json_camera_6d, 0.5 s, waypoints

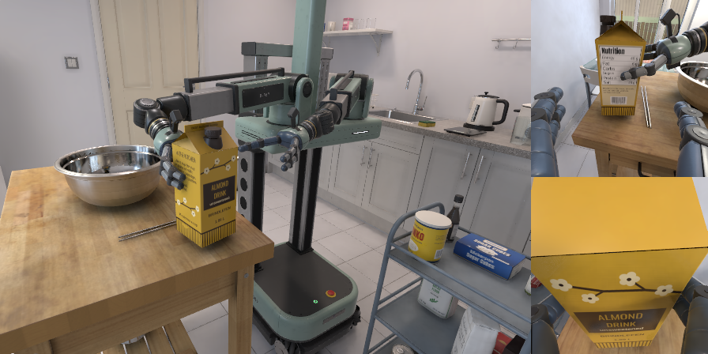R -139 -7 663, 64 62 -45, -69 23 -68, 88, tips 0 -53 145, 12 52 147, -12 52 147. L -5 -55 764, -70 43 -57, -70 -28 65, 126, tips 0 75 145, 12 -74 147, -12 -74 147. Camera 386, 5 -93 -36
{"right": {"position": [-0.139, -0.007, 0.663], "rotation": [0.322, -0.752, -0.575, -0.694, 0.226, -0.684], "gripper": 0.088, "thumb": [0.000, -0.053, 0.145], "index": [0.012, 0.052, 0.147], "middle": [-0.012, 0.052, 0.147]}, "left": {"position": [-0.005, -0.055, 0.764], "rotation": [-0.117, -0.859, -0.498, -0.704, -0.282, 0.652], "gripper": 0.126, "thumb": [0.000, 0.075, 0.145], "index": [0.012, -0.074, 0.147], "middle": [-0.012, -0.074, 0.147]}}

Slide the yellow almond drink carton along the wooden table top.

{"right": {"position": [-0.134, 0.005, 0.677], "rotation": [0.315, -0.753, -0.578, -0.708, 0.219, -0.671], "gripper": 0.073, "thumb": [0.000, -0.019, 0.141], "index": [0.012, 0.022, 0.144], "middle": [-0.012, 0.022, 0.144]}, "left": {"position": [-0.005, -0.055, 0.764], "rotation": [-0.117, -0.859, -0.498, -0.704, -0.282, 0.652], "gripper": 0.126, "thumb": [0.000, 0.075, 0.145], "index": [0.012, -0.074, 0.147], "middle": [-0.012, -0.074, 0.147]}}
